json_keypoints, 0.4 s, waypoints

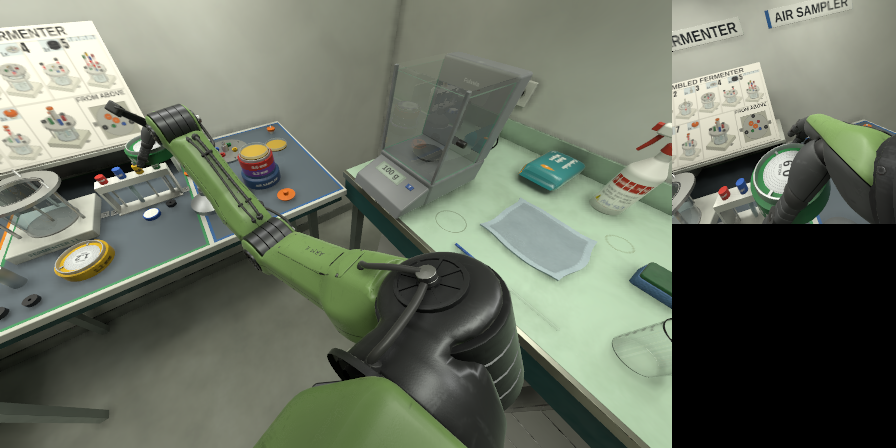R 801 -157 212, 61 48 -64, 71 -69 16, 96, tips 10 -15 121, 21 116 118, 3 106 123, -13 102 120. Base. Camera 101 -59 517, 43 -50 -75, -76 -65 0
{"arm": {"points": [727.9, -214.0, 287.9, 759.9, -116.7, 202.5, 841.7, -196.9, 220.8], "thumb": [9.8, -15.0, 120.9], "index": [20.8, 116.3, 117.9], "middle": [3.5, 105.6, 122.6], "ring": [-13.4, 102.4, 119.7]}, "base": [0.0, 0.0, 0.000]}

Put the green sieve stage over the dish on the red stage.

{"arm": {"points": [727.6, -213.7, 288.8, 760.1, -116.7, 203.5, 841.6, -197.1, 221.7], "thumb": [7.5, -4.6, 123.0], "index": [20.7, 116.4, 117.8], "middle": [3.8, 95.9, 123.2], "ring": [-12.4, 92.6, 121.2]}, "base": [16.2, -1.6, -0.209]}
